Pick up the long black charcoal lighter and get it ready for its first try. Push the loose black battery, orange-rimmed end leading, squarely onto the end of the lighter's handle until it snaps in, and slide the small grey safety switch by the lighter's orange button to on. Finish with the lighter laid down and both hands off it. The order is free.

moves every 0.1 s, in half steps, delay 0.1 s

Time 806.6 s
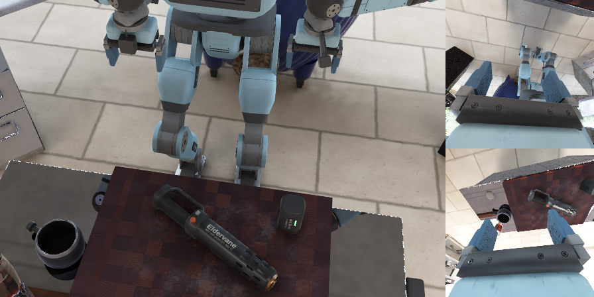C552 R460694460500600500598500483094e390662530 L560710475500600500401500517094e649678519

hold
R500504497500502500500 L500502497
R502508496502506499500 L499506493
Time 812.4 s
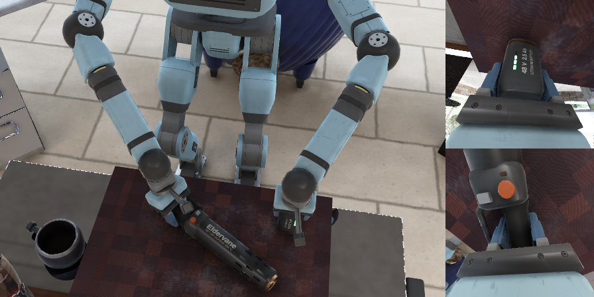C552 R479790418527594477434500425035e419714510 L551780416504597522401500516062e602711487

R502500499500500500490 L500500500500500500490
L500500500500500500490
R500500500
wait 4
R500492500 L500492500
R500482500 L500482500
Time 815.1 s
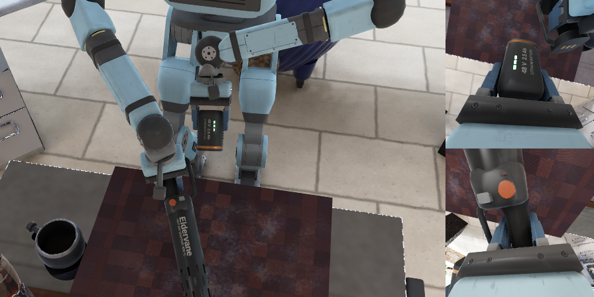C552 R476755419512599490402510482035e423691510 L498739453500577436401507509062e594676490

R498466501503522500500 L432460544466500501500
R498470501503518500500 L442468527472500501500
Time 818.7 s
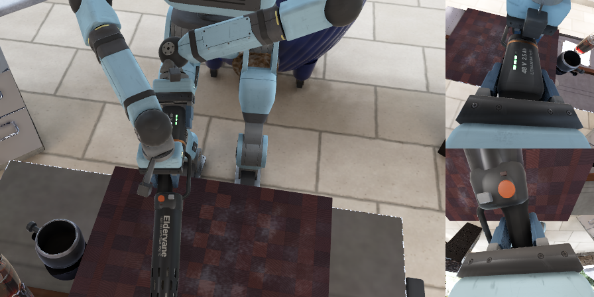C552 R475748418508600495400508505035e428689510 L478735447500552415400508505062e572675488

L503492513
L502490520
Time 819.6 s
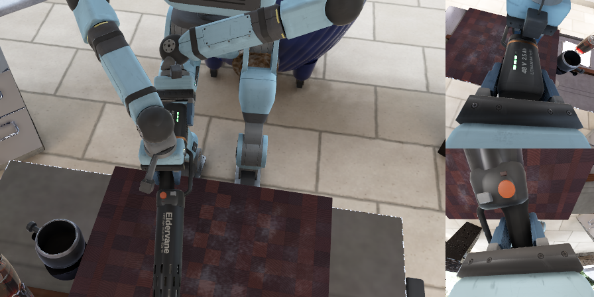C552 R475747419508600495400508505035e427687511 L479734449500552415400508505062e572674488

hold
hold
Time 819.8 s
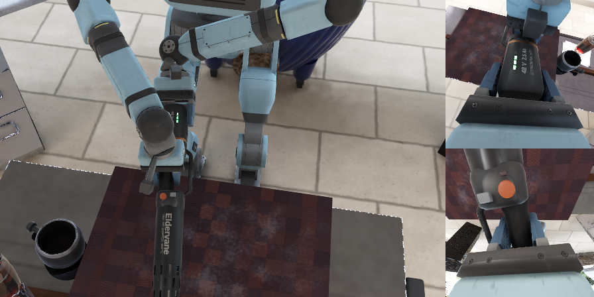C552 R475748419508600495400508505035e427688510 L479734448500552415400508504076e572674488

hold
L500498503
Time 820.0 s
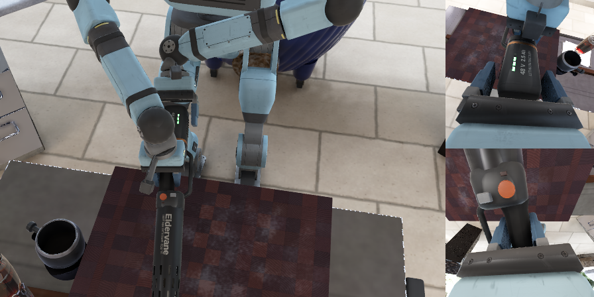C552 R475748419508600494400508505035e427687510 L479734448500552415400508504083e572674488

L500498506
L500494516
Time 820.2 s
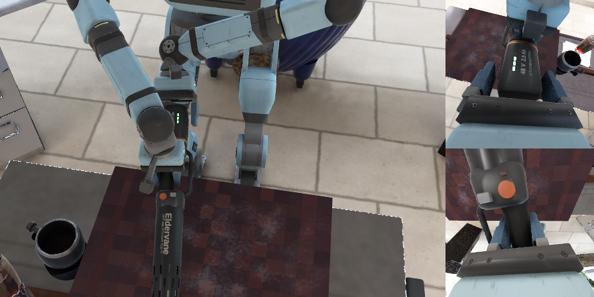C552 R475748419508600494400508505035e427687510 L479734448500552415400508504083e572674488

L502488533
L502480557
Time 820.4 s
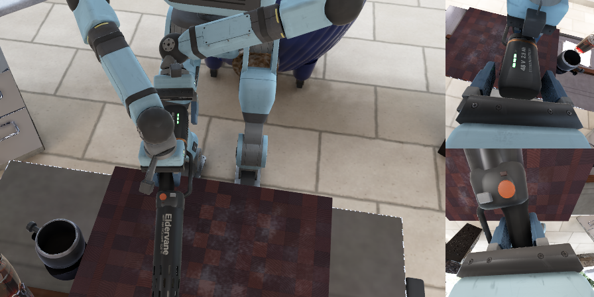C552 R475748419508600494400508505035e427688510 L479733451500552415400508504083e572673489

R501492504499498498500 L504474577498502501500
R499496508497490497500 L505480575498506504500
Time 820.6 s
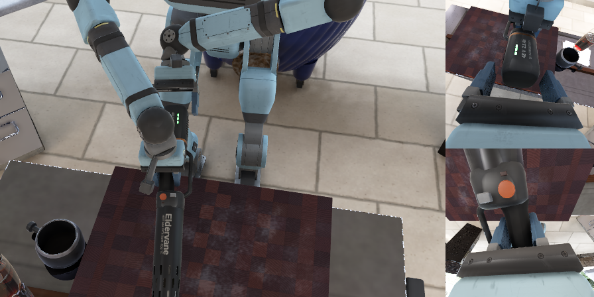C552 R475748419508600494400508504035e427688510 L479731460500552415400508505083e572671490

R498500513495482494500 L506492561498510504460
R496504517492476494500 L506504546498514504460
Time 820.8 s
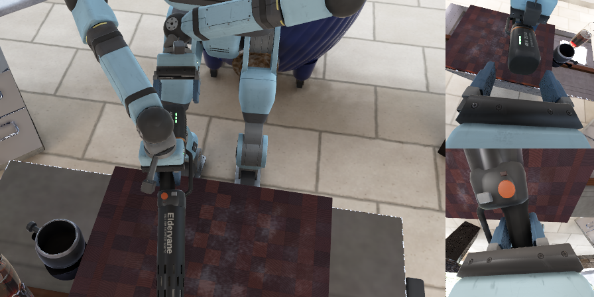C552 R475749420510599493401510497035e424687511 L480730466495551414401506509083e573669490

R496508522493470492500 L504512531498518507460
R497510524493468492500 L503516513498520507460
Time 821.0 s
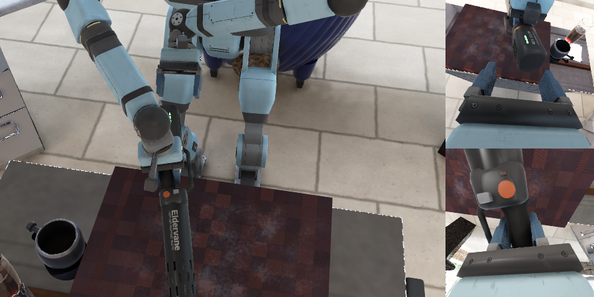C552 R475751422514599491402512484035e418687512 L480731470488551415401503516058e576670490

R499508523493468492500 L502518496498522507460
R499508523492468491500e469506504 L502520485498524507460
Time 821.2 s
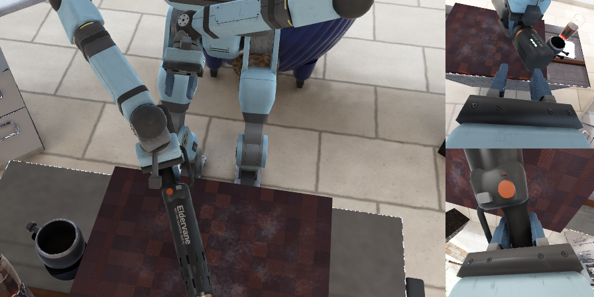C552 R475753425518598490405514471035e414688512 L480733469480550415403501524029e580672489

R497510524492468491500e471510507 L506520476498524507471e544516496
R497510524493470492500e467510502 L506516465498524507500
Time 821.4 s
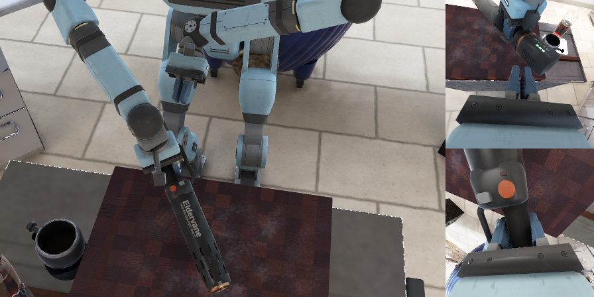C552 R475755427522597490411516458035e410690513 L481736467471548417405499532000e585674489

R497506524492470491500e470510502 L504514454497526505500
R496512525493470492500e471520504 L507518435497526505500e553528496
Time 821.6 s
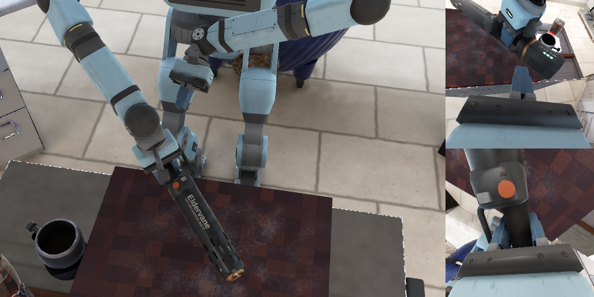C552 R474757430527596491418518446035e406691514 L481738461462547420409497542000e590676489

R496510522492470494500e471518504 L510514417497526505500e551524498
R499508523492470491500e477518504 L518510415498526504500e551520500
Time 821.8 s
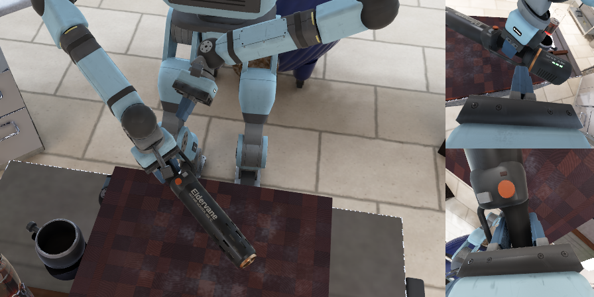C552 R474759432530595491426518435035e402693515 L482739452453545424414496550000e595679489

R499510523493472492500e480522504 L526508424498524504500e549520505
R499500517495482494500e489512502 L525500443498518504500e542512506
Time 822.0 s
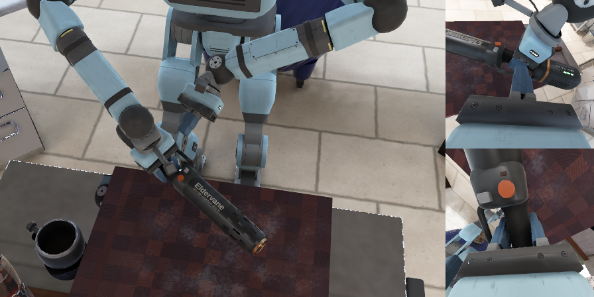C552 R474761434534594493435518426035e399696515 L485740443446544428419495558000e601681490

R499500514497490497500e496508501 L519498467500512503500e531520502
R498494507500496497500e497500500 L511498485
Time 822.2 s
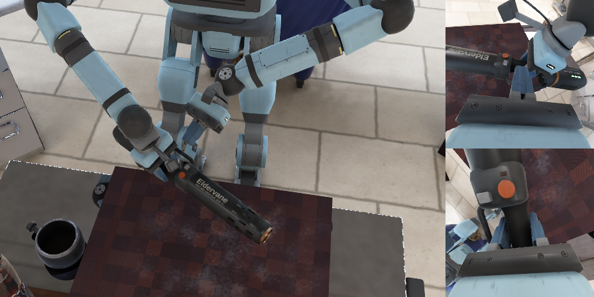C552 R474762435535593493438518423035e398696516 L487740439442543431422494562000e604683490

hold
hold
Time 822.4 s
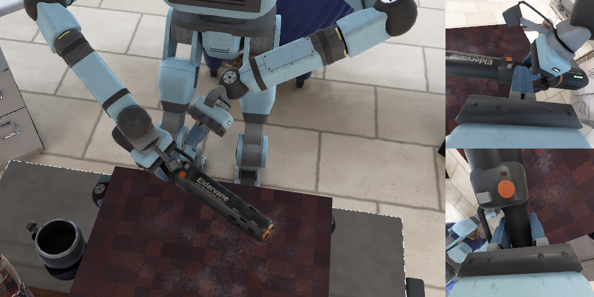C552 R474762435535593494439518423035e398696516 L487741438442543431422494563000e605684491

R498492504502500499500
hold
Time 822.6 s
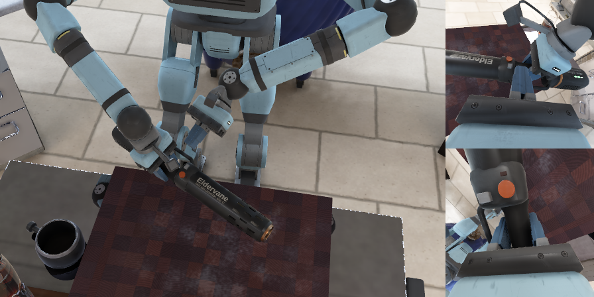C552 R474762435535593495439519423035e398696516 L487740438442543431422494562000e605684490

hold
L493504492
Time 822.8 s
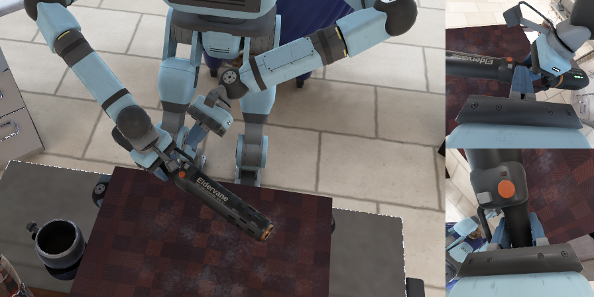C552 R474762435535593495439519423035e398696516 L487741438442543431422494562000e605684490

L485508483
L479514476498502501500
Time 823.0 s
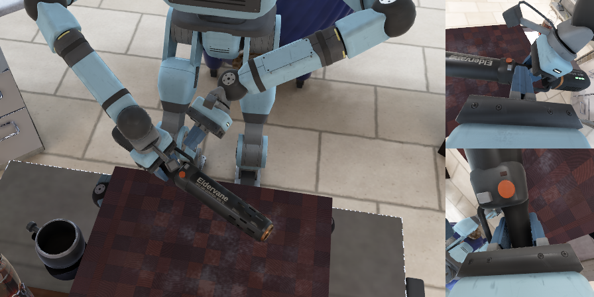C552 R474762435535593495439519423035e398696516 L486742436442543431422494562000e603685490

L476518473
L482514476
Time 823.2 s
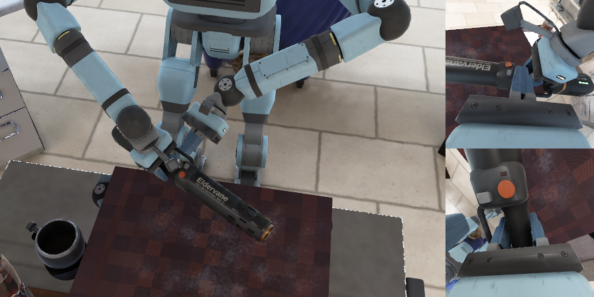C552 R474762435535593495439519423035e398696516 L483744433441543432423494563000e600687488

L490508482
L498504489
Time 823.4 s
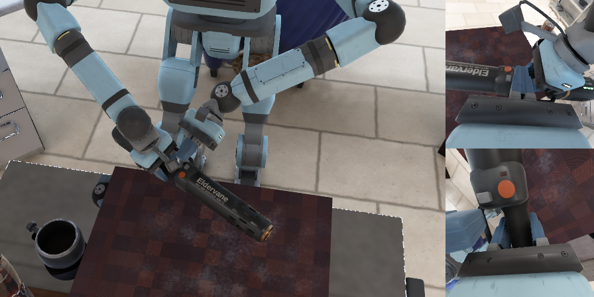C552 R474762435535593495439519423035e398696516 L482745430441543432423494563000e599688488

R501490502 L506500492
R501490502502500499500 L512498492
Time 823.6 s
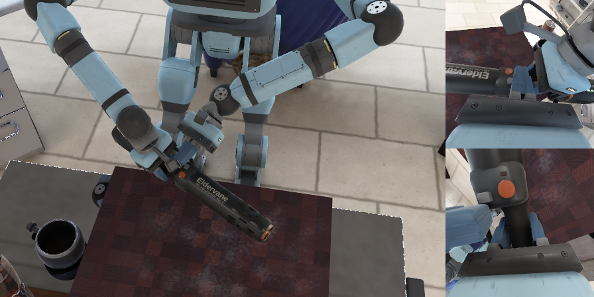C552 R474762435535593495439519423035e398696516 L482745429441543432423494563000e598689488

L513500494e514510501
L512500495e513518499
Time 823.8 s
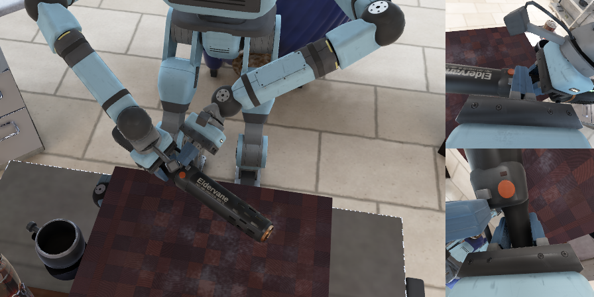C552 R474762435535594496439520424035e399696516 L483746428441543432423494563000e600690488

L507498496e510518499
L504498499
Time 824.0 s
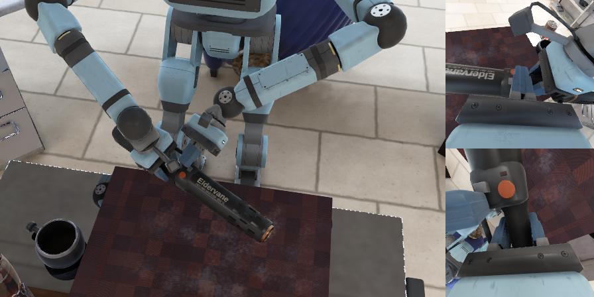C552 R474762435535593496439520424035e399696516 L484746428441543432423494563000e601692488

hold
hold
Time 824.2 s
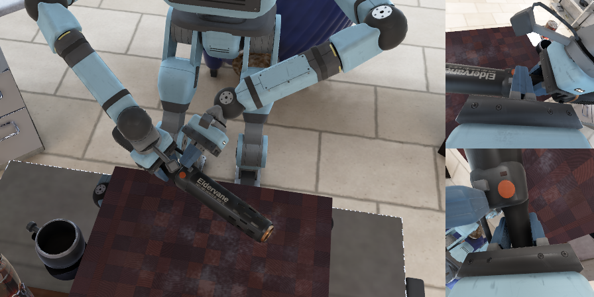C552 R474762435535593496438520424035e399696515 L484746428441543432423494563000e601692488

L502494506
L503488513
R497494503499500498500 L515478529
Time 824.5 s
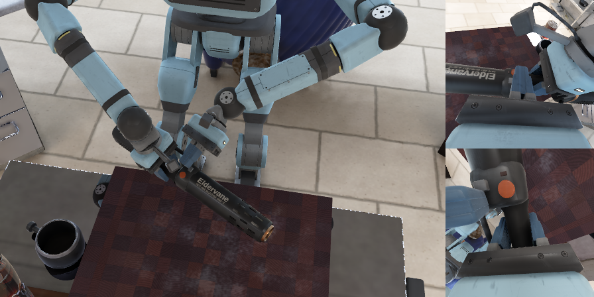C552 R474762435535593496439520423035e399696515 L484745428441543432423494563000e602692488

R498498501 L527468546
R500512500494500500500 L539454556
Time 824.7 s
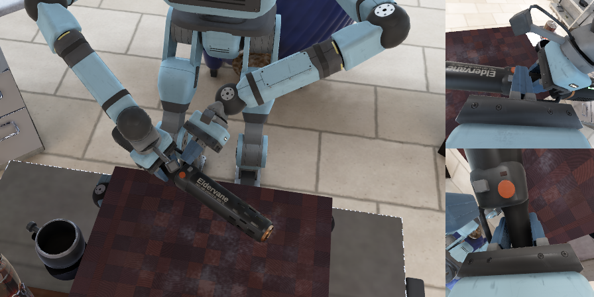C552 R474763435536593495439519423035e399697516 L486743432441543432423494563000e606689490

R500528494490498501500 L547444560500500500540
R499548493489498502500 L551436561500500500540
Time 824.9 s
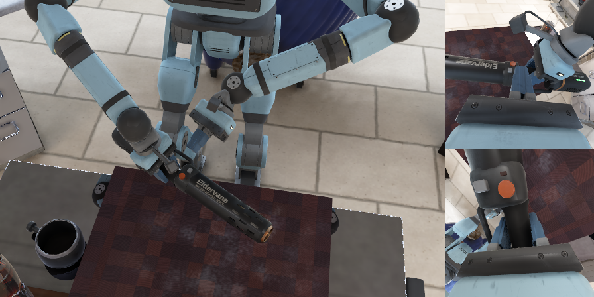C552 R474765435535593493439517423035e399699515 L491737438441543432423494563000e613685493

R498558491487500503500 L551432561500500500540e560448541
R498560491487500503500 L547434557500500500540e553448542
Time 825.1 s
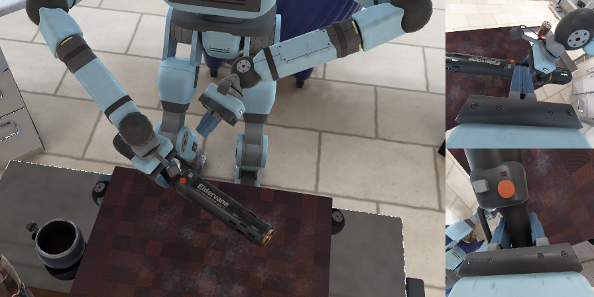C552 R474772433534593489439513422035e399702515 L497730445441542431423494563021e620679497

R498552494487498503500 L542442551500500500540
R497542497491498502500 L529460536500500500540
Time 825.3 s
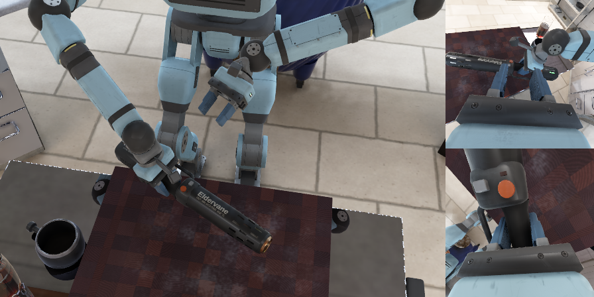C552 R473780432533593484439508421035e400705515 L502723451441542431423494563060e625675502

R499532498496500501500 L514478519500500500524
R499524498 L505490509
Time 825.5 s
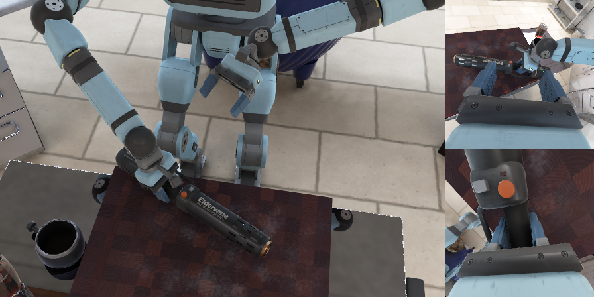C552 R473785432532593482440505420035e401708514 L505719454441542431422494563094e627673503

R498518501
R500510503
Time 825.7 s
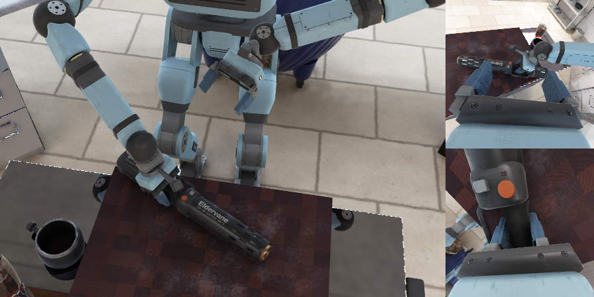C552 R473788431532593481440504420035e401709514 L505719454441542431422494563094e628673504

R501502504
hold
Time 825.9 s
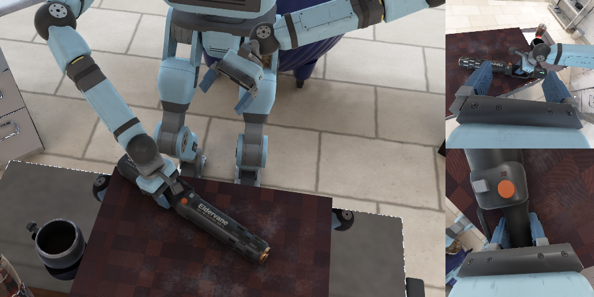C552 R473790431531593481440504420035e402710514 L505719454441542431422494563094e628673504

R500496503
hold
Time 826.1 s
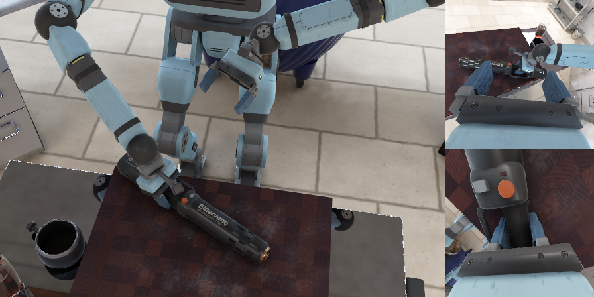C552 R473790431531593481440504420035e402710514 L505719454441542431423494563094e627673504

hold
hold
hold
L500500500
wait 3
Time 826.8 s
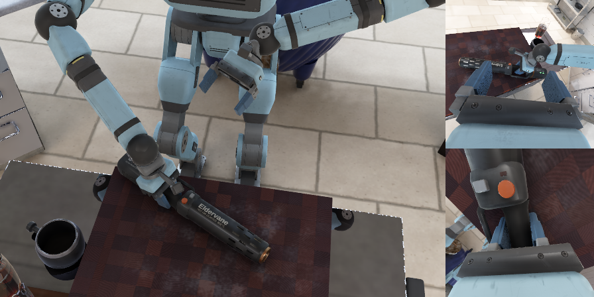C552 R473790431531593481440504420035e402710514 L505719454441542431423494563094e627673504

R498492501
hold
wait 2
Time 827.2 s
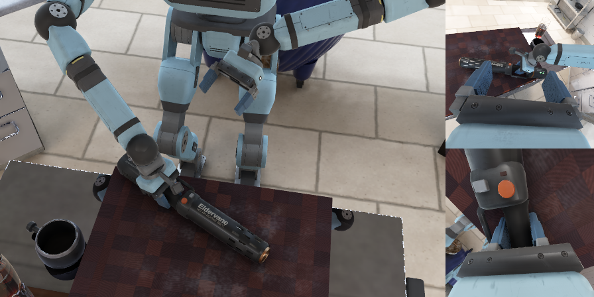C552 R473790432531593481440504420035e402710514 L505719454441542431423494563094e627673504

R500492503
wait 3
R500498500500500500510
R500498500500500500508
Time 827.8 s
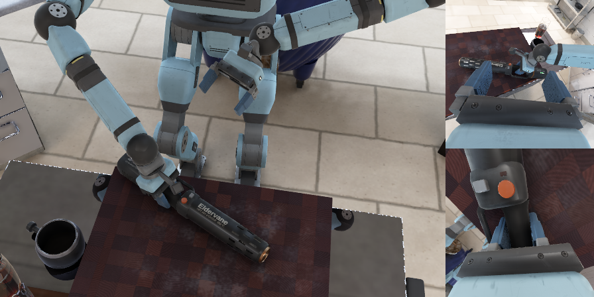C552 R473790432531593481440504420035e402710514 L505719454441542431423494563094e627673504

hold
hold
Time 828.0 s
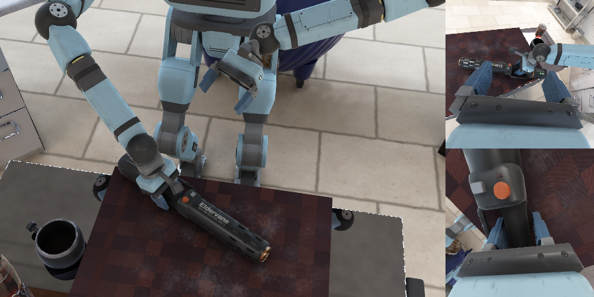C552 R473789431531593481440504420043e402710514 L505719454441542431423494563094e627673503

hold
hold
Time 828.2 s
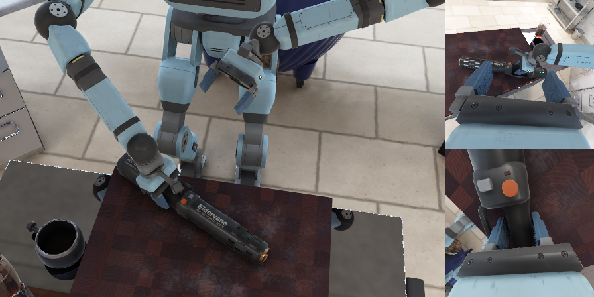C552 R473789432531593481440504420043e402710514 L505719454441542431423494563094e627673503

hold
hold
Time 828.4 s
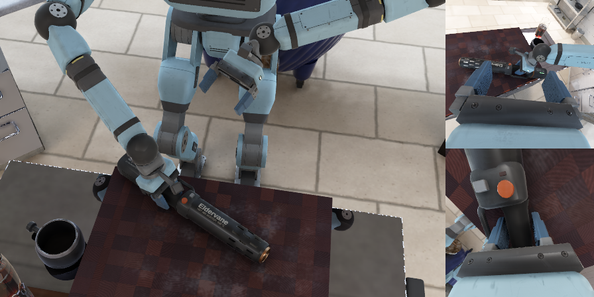C552 R473789432531593481440504420043e402710514 L505719454441542431423494563094e627673503

hold
R500502500
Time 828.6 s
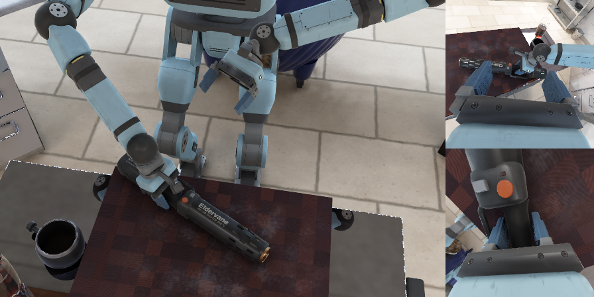C552 R473789432531593481440504420043e402710514 L505719454441542431423494563094e627673504

R500504500
hold
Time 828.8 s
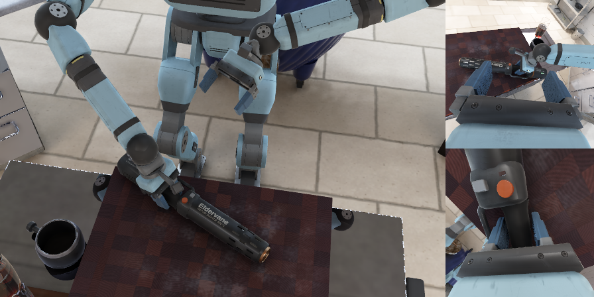C552 R473790432531593481440504420043e402710514 L505719454441542431423494563094e627673504

hold
R502500499499500498512
R502498499
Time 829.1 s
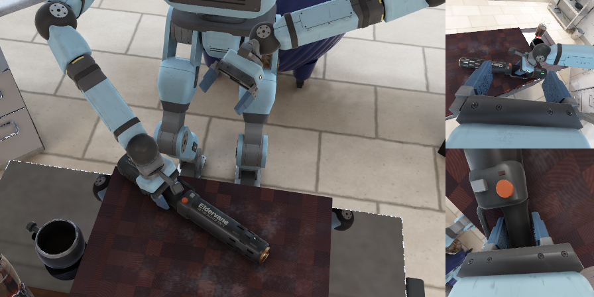C552 R473790432531593481440504420043e402710514 L505719454441542431423494563094e627673504

R502486499500500500500
R502468499
